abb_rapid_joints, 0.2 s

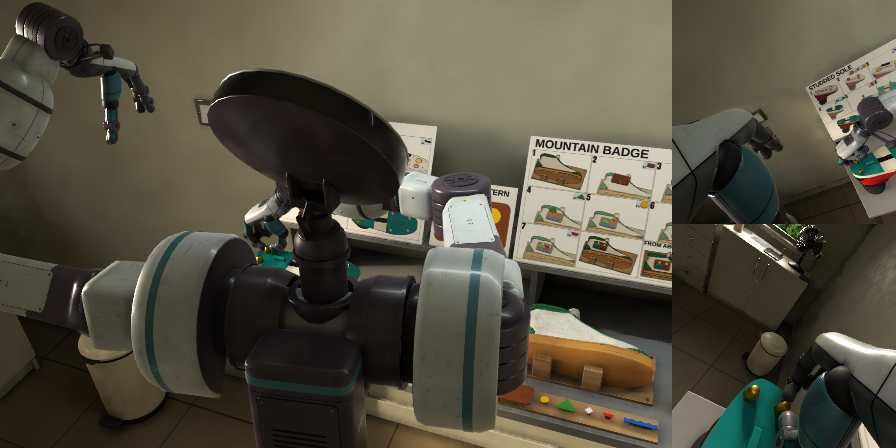R joints 88 -4 -93 66 84 -46 -6, 666 372 209, 1 -1 -100, 25 97 0, 3, tips 21 41 134, 27 72 135, 9 56 79. L joints -3 90 57 114 93 -97 24, 454 521 682, 0 0 -100, -100 0 0, 119, tips 21 14 152, 30 -130 154, 6 -130 154. Torso joints 558. Base. Camera -634 -244 1216, 79 26 -56, 24 -96 -10
T_ROB_R: MoveAbsJ [87.8,-3.7,-93.5,66.1,83.8,-46.2,-6.4], vmax, fine, tool0;
T_ROB_R: g_MoveTo 2.8;
T_ROB_R: Set_thumb [20.7,40.8,133.7];
T_ROB_R: Set_index [27.5,71.7,135.2];
T_ROB_R: Set_middle [8.6,56.1,79.0];
T_ROB_L: MoveAbsJ [-3.2,89.7,56.7,114.4,92.8,-96.5,24.3], vmax, fine, tool0;
T_ROB_L: g_MoveTo 119.0;
T_ROB_L: Set_thumb [21.4,13.5,151.9];
T_ROB_L: Set_index [29.9,-129.6,153.6];
T_ROB_L: Set_middle [5.8,-130.1,154.5];
Set_torso [557.8];
Set_base [0.0,0.0,0.0];

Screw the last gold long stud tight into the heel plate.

T_ROB_R: MoveAbsJ [87.8,-3.7,-93.6,66.2,83.6,-46.2,-6.0], vmax, fine, tool0;
T_ROB_R: g_MoveTo 5.1;
T_ROB_R: Set_thumb [20.7,38.8,133.7];
T_ROB_R: Set_index [27.5,73.7,135.2];
T_ROB_R: Set_middle [8.6,56.2,79.0];
